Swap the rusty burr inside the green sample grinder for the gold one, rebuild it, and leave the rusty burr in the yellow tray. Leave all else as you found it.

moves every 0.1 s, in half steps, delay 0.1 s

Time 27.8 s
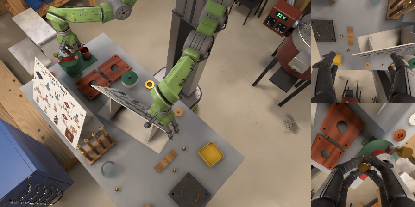C565 R393753452500600500400500508000t519495647i518507647m482507646r482494646e460705486 L511719334500600500430500572126t518574647i518426647m482426647r482574647e547675400

R502498500500450500500t499529480i500460470m500462472r500537472
R502498500500406500500i500461471
R502496500500384500500t499530478i500457465m500460467r500540467
R502496500500380500500t500533475i500454460m500456462r500544462
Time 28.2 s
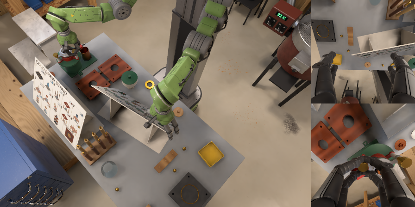C565 R393753452500600500407501463000t519497646i518506646m482504645r482495645e460704486 L511719334500600500430500572126t518574647i518426647m482426647r482574647e547675400

R502498500498380500500t500536471i500451454m500454456r500547457
R502496500498380500500
R502496500500380500500
R502498500500382500500t499535471
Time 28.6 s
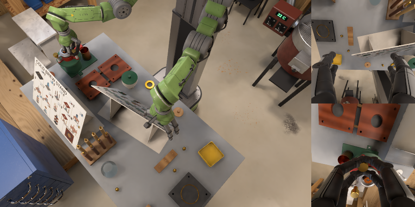C565 R393753452500600500470500404000t519498645i518506646m482503645r482495645e461703486 L511719334500600500430500572126t518574647i518426647m482426647r482574647e547675400

R502498500500380500500
R502498502500380502500
R502498502500380502500
R502498502500380500500
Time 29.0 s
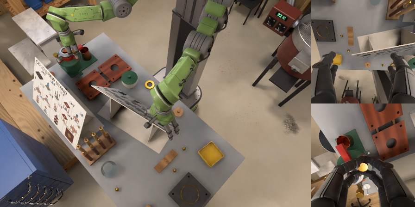C565 R393753452500600500546500411000t519498645i518507646m482503645r482495645e461702486 L511719334500600500430500572126t518574647i518426647m482426647r482574647e547675400

R502498500500380500500
R502498500500382500500
R502498502500380500500
R502498500500380500500
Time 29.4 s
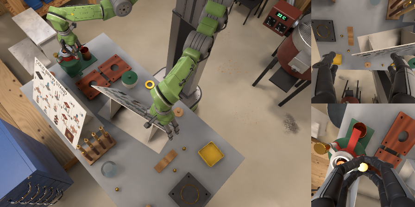C565 R393753452500600500599500490000t519498645i518507646m482503645r482495645e461699486 L511719334500600500430500572126t518574647i518426647m482426647r482574647e547675400

R500498500500382500500
R502498500500380502500
R502498500500380502500
R502498500500380500500
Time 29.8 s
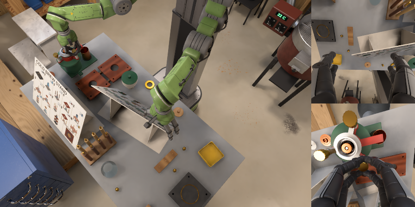C565 R393753452500600500571500571000t519498645i518507646m482503645r482495645e462697486 L511719334500600500430500572126t518574647i518426647m482426647r482574647e547675400

R502498500500380500500
R502498500500380500500
R502498500500382500500
R502498502500382500500
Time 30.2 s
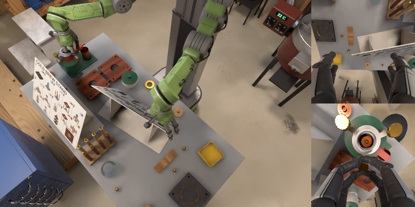C565 R393752452500600500490500599000t519498645i518507646m482504645r482495645e462694486 L511719334500600500430500572126t518574647i518426647m482426647r482574647e547675400

R502498502500380500500
R502498500500388500500t499534473i500451455m500455458r500546458
R502498500498436500500t499525481i500460469m500464471r500537471
R500498502498492500500t499505495i500485490m500488492r500513492
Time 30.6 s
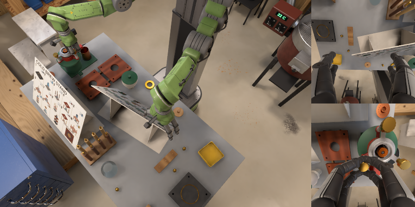C565 R393752452500600500421500561000t519498645i518507646m482504645r482495645e462692487 L511719334500600500430500572126t518574647i518426647m482426647r482574647e547675400

R500498502500552500500t500489501i500506500m500509501r500493501
R502498500500596500500t500488501i500509500m500511501r500491501
R502498500500616500500t500491502i500509502m500510502
R502498500500618500500r500494501
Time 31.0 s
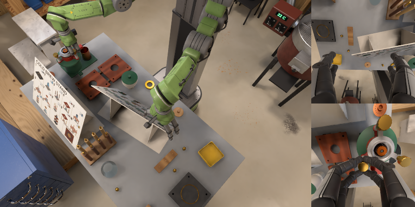C565 R393752452500600500456500590007t519488646i518511646m482511646r482489646e462694487 L511719334500600500430500572126t518574647i518426647m482426647r482574647e547675400

R502498502500618500500
R502500502500618500500i500501500
R502500502500618500500
R502498500500618500500
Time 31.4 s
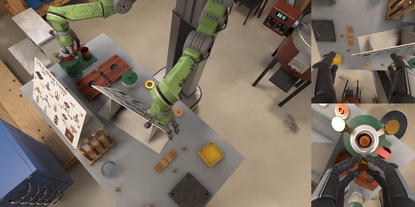C565 R393752452500600500540500591013t519485647i518515647m482515647r482485646e462697487 L511719334500600500430500572126t518574647i518426647m482426647r482574647e547675400

R502498500500618500500
R502498502500618500500
R502498502500620500500
R502500502500620500500
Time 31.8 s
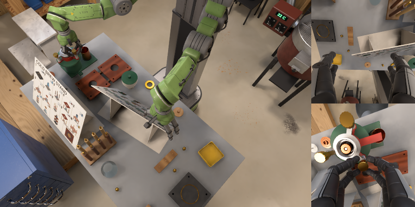C565 R393752452500600500596500527014t519485647i518515647m482515647r482485646e462699486 L511719334500600500430500572126t518574647i518426647m482426647r482574647e547675400

R502500500500618500500
R500498500500618500500
R500498502500618500500
R502498502500618500500
